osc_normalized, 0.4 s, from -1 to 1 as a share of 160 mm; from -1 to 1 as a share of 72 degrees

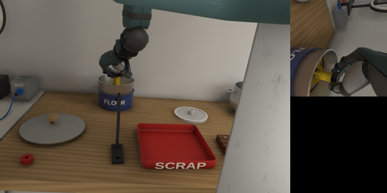R 624 48 125, 54 -45 -71, 64 77 0, 20, tips 14 28 124, 25 60 126, 6 65 126. Camera -205 274 384, 86 -36 -37, -36 -93 9

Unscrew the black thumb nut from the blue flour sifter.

[0.016, -0.003, 0.003, 0.194, 0.284, -0.223, 0.42, 0.004, -0.105, 0.022, 0.015, 0.076, 0.013, 0.000, 0.078, 0.020]
